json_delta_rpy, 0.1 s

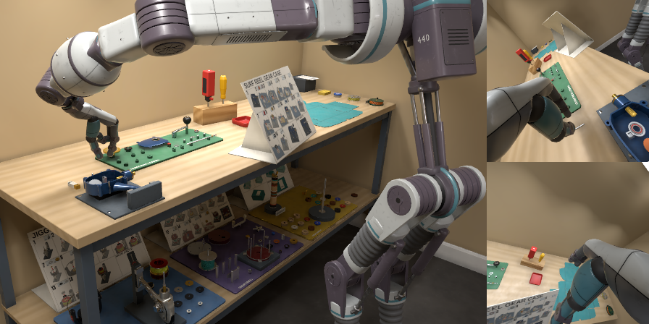R 597 68 567, 0 0 -100, 100 0 0, 119, tips 21 -14 152, 30 130 154, 6 130 155. L 441 783 81, 0 -1 -100, -40 92 -1, 4, tips 22 -41 153, 24 -75 155, 9 -54 93. Base. Camera -923 989 584, 83 -42 -37, -44 -90 3

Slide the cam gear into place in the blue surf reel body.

{"left": {"position": {"x": -7.7, "y": 3.1, "z": 6.1}}}
